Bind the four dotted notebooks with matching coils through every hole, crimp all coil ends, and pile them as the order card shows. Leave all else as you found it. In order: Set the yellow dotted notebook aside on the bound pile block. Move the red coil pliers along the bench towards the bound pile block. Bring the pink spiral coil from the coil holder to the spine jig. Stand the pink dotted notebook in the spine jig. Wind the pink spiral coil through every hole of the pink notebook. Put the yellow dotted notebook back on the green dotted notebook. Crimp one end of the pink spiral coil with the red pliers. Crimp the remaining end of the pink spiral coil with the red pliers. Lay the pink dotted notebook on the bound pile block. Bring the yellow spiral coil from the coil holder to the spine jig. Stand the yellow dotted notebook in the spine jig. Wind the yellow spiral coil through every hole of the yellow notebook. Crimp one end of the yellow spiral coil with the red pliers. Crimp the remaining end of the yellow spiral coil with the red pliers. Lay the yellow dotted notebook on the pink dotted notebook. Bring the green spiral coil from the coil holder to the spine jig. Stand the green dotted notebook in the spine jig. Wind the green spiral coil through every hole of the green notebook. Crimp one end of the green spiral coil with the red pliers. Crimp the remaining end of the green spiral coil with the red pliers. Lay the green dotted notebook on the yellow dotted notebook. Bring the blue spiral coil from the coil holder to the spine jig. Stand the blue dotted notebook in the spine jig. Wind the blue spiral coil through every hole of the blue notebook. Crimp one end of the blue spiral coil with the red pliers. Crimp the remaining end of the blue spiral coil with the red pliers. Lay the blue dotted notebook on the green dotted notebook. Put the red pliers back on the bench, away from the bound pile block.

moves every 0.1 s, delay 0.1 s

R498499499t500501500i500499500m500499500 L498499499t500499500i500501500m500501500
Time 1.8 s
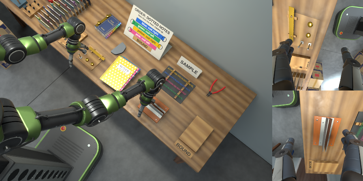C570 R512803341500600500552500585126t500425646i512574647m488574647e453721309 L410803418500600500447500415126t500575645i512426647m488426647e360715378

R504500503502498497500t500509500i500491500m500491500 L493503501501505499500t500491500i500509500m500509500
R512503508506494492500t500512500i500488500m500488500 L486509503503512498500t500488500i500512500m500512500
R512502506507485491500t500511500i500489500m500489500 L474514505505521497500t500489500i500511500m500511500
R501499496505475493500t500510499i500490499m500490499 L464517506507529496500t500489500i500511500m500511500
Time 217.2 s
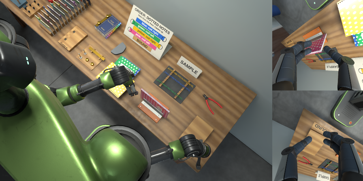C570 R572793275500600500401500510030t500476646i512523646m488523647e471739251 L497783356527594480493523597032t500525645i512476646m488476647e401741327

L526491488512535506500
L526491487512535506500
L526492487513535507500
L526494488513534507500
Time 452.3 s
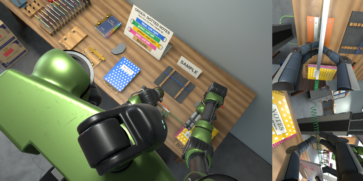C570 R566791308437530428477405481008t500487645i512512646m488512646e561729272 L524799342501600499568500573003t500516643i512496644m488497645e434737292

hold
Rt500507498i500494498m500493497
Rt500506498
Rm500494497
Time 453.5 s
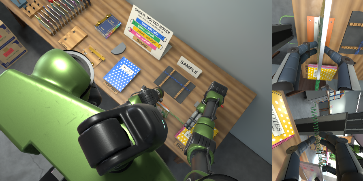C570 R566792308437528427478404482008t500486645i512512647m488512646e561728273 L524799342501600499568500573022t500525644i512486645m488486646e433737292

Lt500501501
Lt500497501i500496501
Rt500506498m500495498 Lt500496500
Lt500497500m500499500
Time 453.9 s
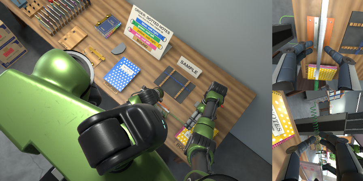C570 R567792308437528427478404482008t500486645i512512646m488512646e561728273 L524799342501600499568500573029t500525645i512479647m488479646e433737292

L505496495
L516491487
L529484478
L540479469
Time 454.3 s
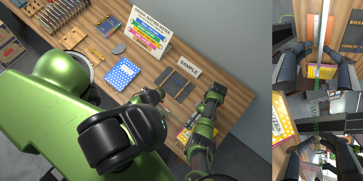C570 R566791308437528427478404482008t500486645i512512646m488512646e561728273 L528797339501600499568500573028t500523645i512478647m488478646e435738295

R500499498 L547479463500499499500
L549486458500497497500
R501499497 L544493460504496492500
R501500497 L533498466511496486500
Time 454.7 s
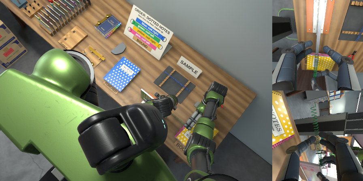C570 R567791308437528427478404482008t500486645i512512646m488512646e561729273 L544792327504600501566497575028t500523645i512478647m488478646e444740302

R501500497 L519501475519497480500
R501499497 L508502484524498477500
L501502490527498475500
R500499498 L499501494528499475500
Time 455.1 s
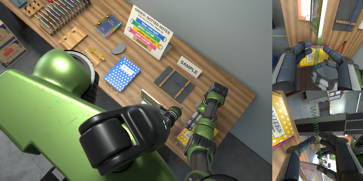C570 R567791307437528427478404482008t500486645i512512646m488512646e561729272 L549792321526593525559464572028t500523645i512478647m488478646e439739306

L499502495528499475500
L500502495528499475500
L501502495529499475500
L501502495529499475500
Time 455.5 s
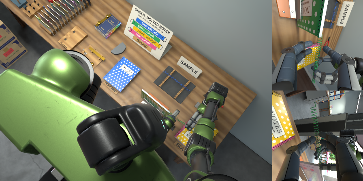C570 R567791307437528427478404482008t500486645i512512646m488512646e561729272 L549793320548569553542428555028t500523645i512478647m488478646e439739310

L501502495529499475500
L501502494528498475500
L501502495526499477500
L501502495522499480500
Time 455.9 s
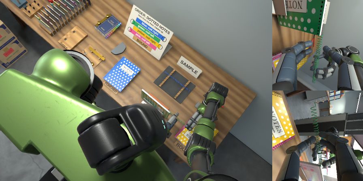C570 R567791307437528427478404482008t500486645i512512646m488512646e561729272 L550793319562533571518406528028t500523645i512478647m488478646e451740307

L500502497516500486500
hold
hold
hold
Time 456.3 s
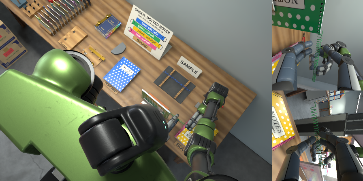C570 R568792307437528427478404482008t500486645i512512646m488512646e561729272 L550793319565514575506401514028t500523645i512478647m488478646e459741302

L499499500500499500500
hold
hold
L499500499
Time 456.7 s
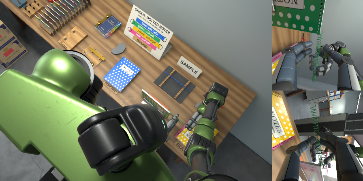C570 R567791307437528427478404482008t500486645i512512646m488512646e561729272 L550793319564514575506401514028t500523645i512478647m488478646e460741302

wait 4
R499499499 L499499499
hold
hold
R499499499
hold
Rt500507497m500496499
hold
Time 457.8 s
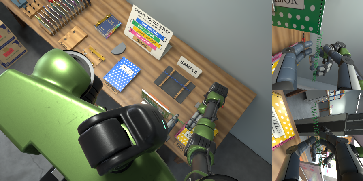C570 R567791307437528427478404482008t500486645i512512646m488512646e561729272 L550793319564514575506401514028t500523645i512478647m488478646e460741302

L499499498501501500500
Ri500495498 L499498496502503501500
Ri500494498m500495498 L499498496t500493500i500508500m500508500
Rt500507497m500494498 Lt500499500i500502500m500502500
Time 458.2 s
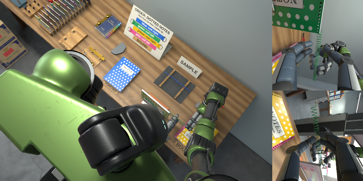C570 R567791307437528427478404482008t500487645i512512646m488513646e561729272 L550792318566514574507401513026t500522645i512479647m488479647e459741302

L500499498501501500500t500491497i500508498m500508498
Lt500496500i500505500m500505500
Lt500497501
Ri500493498 Lt500499502i500503501m500503501
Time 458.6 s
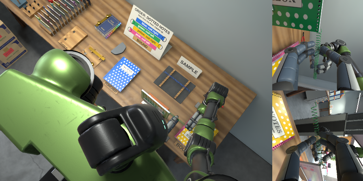C570 R567791307437528427478404482008t500487645i512512646m488513646e561729272 L550792318567513573507401512013t500516645i512486646m488486646e459741302

Lt500497501
Lt500494498i500505498m500505498
Lt500488494i500510495m500510495
Lt500494496i500506497m500506497
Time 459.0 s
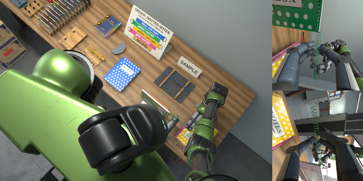C570 R567791307437528427478404482008t500487645i512512647m488513646e561729272 L550792318567513573507401512008t500513645i512488646m488488646e459741302

Lt500496498m500504498
Lt500494498i500507498m500506498
Lt500489495i500510496m500510496
Lt500488495
Li500511496m500511496
hold
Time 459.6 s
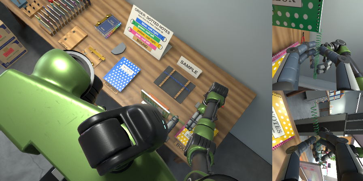C570 R567791307437528427478404482008t500487645i512512647m488513646e561729272 L550792318567513573507401512007t500513644i512488646m488488646e459741302

hold
Rt500503499i500497499m500497499 Li500510496
Rt500499500i500499500m500499500
Rt500499500i500502500m500502500
Rt500498500i500503500m500503500
Rt500497500i500504500m500504500 Lt500490496m500510496
Rt500494500i500508500m500506500
Rt500494500i500506500
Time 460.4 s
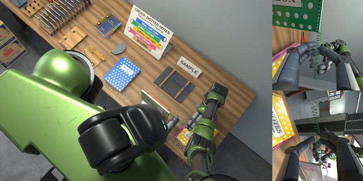C570 R567791307437528427478404482017t500483645i512516647m488517646e561729272 L550792318567513573507401512007t500513644i512488646m488489646e459741302

hold
hold
hold
R499499498503500498500 L499499500495500505500
R500499497508500494500t500499501 L499498501486501513500
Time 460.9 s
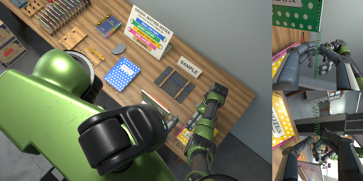C570 R567791307437528427478404482024t500479645i512521647m488520646e561729272 L550792318567513573507401512007t500513644i512488646m488489646e458741303

R501498495513500489500 L499496501478501521500
R502497494520500483500m500501500 L499494501472502526500
R502497492525499479500 L499493501469502529500
R503497490528499477500 L500493501468503530500
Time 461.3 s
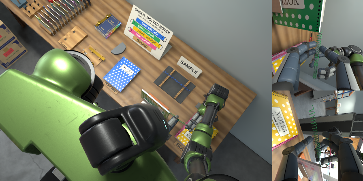C570 R568791306443548433465412467026t500478646i512521647m488521646e554736258 L550792318560546566530411536007t500513644i512489646m488489646e443739310

R504497489529499476500 L502493501467503530500
R504497489529499476500 L503494501467502530500
R504497489529500475500 L504494502467502530500
R504498489529500475500 L504495502467502531500
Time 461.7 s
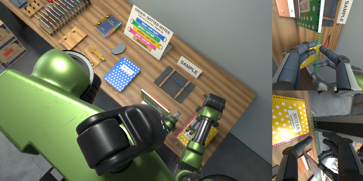C570 R570792303461580455445441441026t500478646i512521647m488521646e543740237 L550792319537584539556446563007t500513644i512489646m488489646e439739308

R504498489529500476500 L504496503467502531500
R503499489528499477500 L504497502466502531500
R503500490525499478500 L504498502466503531500
R503504493520499483500 L504499503466503531500
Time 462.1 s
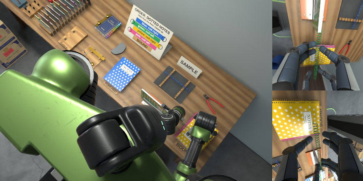C570 R572792300486598485434480428026t500478646i512521647m488521646e533739214 L551791319504600502567496574007t500513644i512489646m488489646e453741303

R504510496513499489500 L504500503466502531500
R505515498507500495500 L504501504466501531500
R505518499503500498500t500506500i500494500m500496501 L504502504467501531500
R503513500m500496501 L504502505467501531500
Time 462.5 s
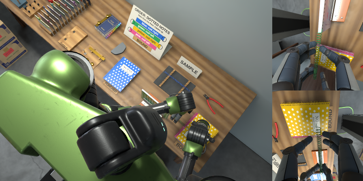C570 R574795299499600500433499426026t500478646i512521647m488521646e530737206 L551792320469588464561547564007t500513644i512489646m488489646e477738309

Rt500506500m500495500 L503502504468501530500
Rt500506500i500494500m500494500 L502502503471500527500
Rt500506500i500494500m500494500 L500502501475500523500
Rt500506500i500494500m500494500 L499503501479500520500
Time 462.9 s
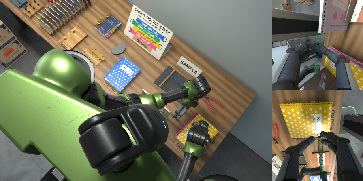C570 R575798300499600500433500426012t500485646i512514647m488515647e530737206 L552792320444555438539584538007t500513644i512489646m488489646e499729320

Rt500506500i500494500m500494500 L498501500486500514500
Rt500506499i500494499m500494499 Lt500492497i500507497m500507497
Rt500505499i500495499m500494499 Lt500497499i500503499m500503499
Rt500503499i500498499m500497499 L498500499500500500500t500501500i500499500m500499500
